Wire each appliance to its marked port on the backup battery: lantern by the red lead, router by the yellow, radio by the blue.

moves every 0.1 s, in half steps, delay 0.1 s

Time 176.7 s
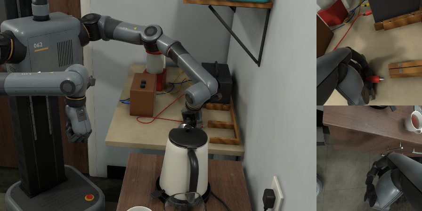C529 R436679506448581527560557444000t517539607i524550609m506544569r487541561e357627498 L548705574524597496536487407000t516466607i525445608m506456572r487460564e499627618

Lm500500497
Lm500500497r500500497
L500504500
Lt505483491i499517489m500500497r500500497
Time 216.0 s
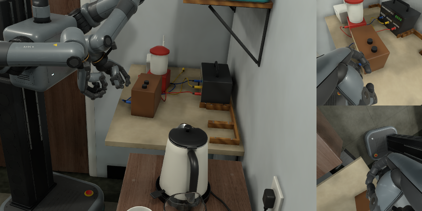C529 R460648534575554538439579507000t517540607i524551609m506544569r485574621e358603489 L473664574547581464476472407011t517473607i526434609m506457574r487460567e476587638

R502502498
hold
hold
hold
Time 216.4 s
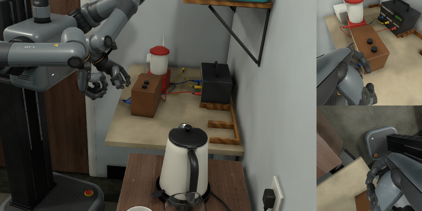C529 R461648534575554538439579507000t517540607i524551609m506544569r485574621e358603489 L474664574547581464477472407011t517473607i526434609m506457574r487460567e476587638

Rt500502501i500499500m500500506r502470476 L528488524502496496500 B500500500
Ri500499500r502466446 L559478546507494490500
Rm500500505 L580470564509492487500
Ri500499499 L589466573509490485500
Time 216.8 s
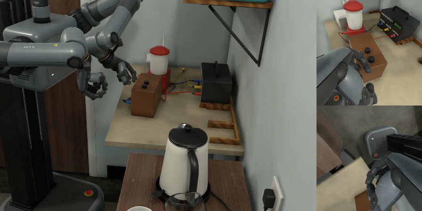C529 R461648534575554538439579507000t516541609i524551610m506544575r487540574e358603489 L485660583553579469479477405011t517473607i526434609m506457574r487460567e477585648

Rt501501499i500500499 L591464577509488485500
L592464579507486484500
Rt501503498i500498499 L592466581507486486500
Rt501504498i500496498m500500498r500500498 L590468581507486486500e485494565
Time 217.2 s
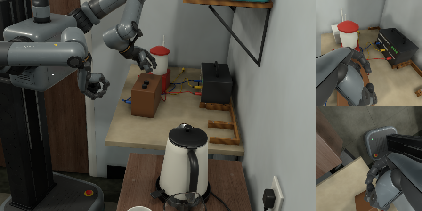C529 R461648534575554538439579507000t516540608i524552609m506544575r487540567e358603489 L503653598562575478485484403011t517473607i526434609m506457574r487460567e476584660

Rt501504498m500500497r500500497 L590472585505484486500e484496561
Ri500498498r500500497 L588472587503482488500
Rt501503498i500498499m500500497r500500497 L586476590501480490500
Rr500501498 L583480594499478492500
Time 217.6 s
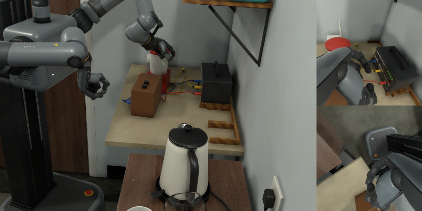C529 R461648534575554538439579507000t516541608i524551609m506544572r487540564e358603489 L523646618571570488496487401011t517473607i526434609m506457574r487460567e473583675

Rm500500498 L581486598494476496500
Ri500498499m500500498r500501499 L575492602488472497500
L564500609482468501500e482518551
L556508614477466506500
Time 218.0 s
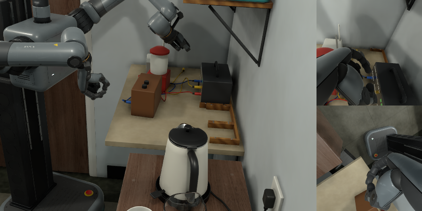C529 R461648534575554538439579507000t516541608i524551609m506544570r487541562e358603489 L540644640574568498515481403011t517473607i526434609m506457574r487460567e470588688

L544518615469462510500
L529532618463456513500
Rt501502499i500499499 L515542619459452515500
L506550617459448517500
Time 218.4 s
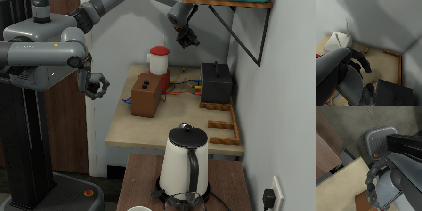C529 R461648534575554538439579507000t516541608i524551609m506544569r487541562e358603489 L549650667567574502546461420011t517473607i526434609m506457574r487460567e465594700

L496558612462444519500
L492564606466442522500
L489570597478438522500e510522501
L487572589490436523500e527522484
